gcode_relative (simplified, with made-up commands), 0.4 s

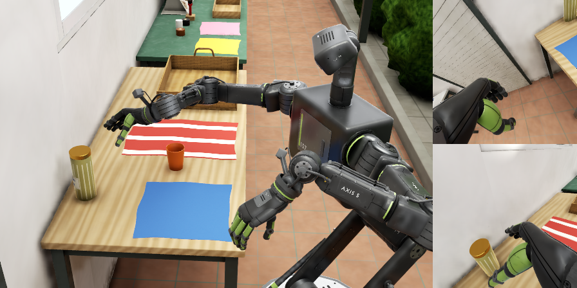R 626 -359 227, 73 -1 -68, 4 -100 5, 96, tips 15 -12 123, 21 106 124, 4 106 125, -13 107 122, -28 104 102. L 448 285 245, 0 -1 -100, -98 19 0, 50, tips 15 -14 124, 21 -79 126, 4 -80 125, -12 -80 122, -27 -82 109. Base. Camera 914 1115 1061, -35 -79 -51, -92 40 1

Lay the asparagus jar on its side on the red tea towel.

T1 G91 G1 X30.7 Y-8.7 Z-42.4 A2.8 B-2.5 C-6.6 S96.0
T2 G91 G1 X2.0 Y26.6 Z-15.2 A-0.1 B-0.3 C-0.7 S50.4
